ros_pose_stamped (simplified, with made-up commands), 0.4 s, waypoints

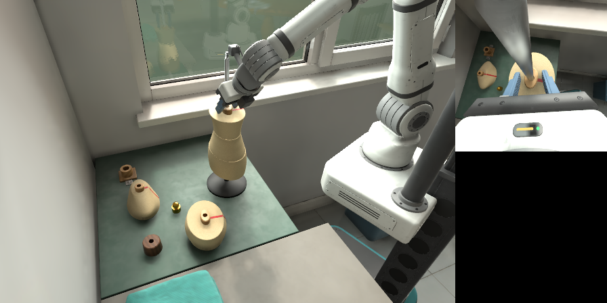R 399 393 308, 61 -8 -79, -12 -99 1, 45. Base. Camera -158 886 721, 59 -53 -61, -66 -75 0
pose: {position: {x: 0.3988, y: 0.3926, z: 0.3080}, orientation: {x: 0.944, y: -0.057, z: 0.325, w: 0.024}}
gripper: {position: 0.0446}
base: {forward: 0.0000, left: 0.0000, turn_left: 0.000}

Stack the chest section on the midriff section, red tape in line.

pose: {position: {x: 0.3931, y: 0.3932, z: 0.3148}, orientation: {x: 0.944, y: -0.057, z: 0.325, w: 0.024}}
base: {forward: -0.0002, left: 0.0000, turn_left: 0.000}
